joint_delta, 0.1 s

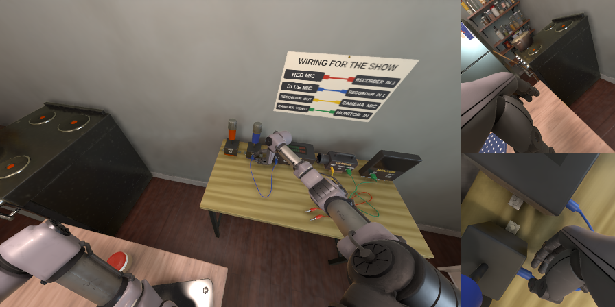R joints 19 46 68 59 -80 136, 521 -591 60, 74 40 -54, -50 -21 -84, 15, tips 14 33 123, 22 64 126, 5 63 125, -12 43 56, -28 40 51. L joints 40 -19 104 -30 -103 11, 586 205 310, 9 -4 -100, -93 -36 -7, 96, tips 15 12 123, 26 -105 124, 5 -106 125, -16 -106 122, -40 -102 103. Torso joints 649. Base. Head -46 49. Camera 215 -56 780, 46 -47 -75, -72 -70 0

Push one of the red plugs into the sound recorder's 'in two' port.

R436545593529501498511t500493501i500504500m500505500r500499505l501498506 L500500499500500500500t500500500 B500500500
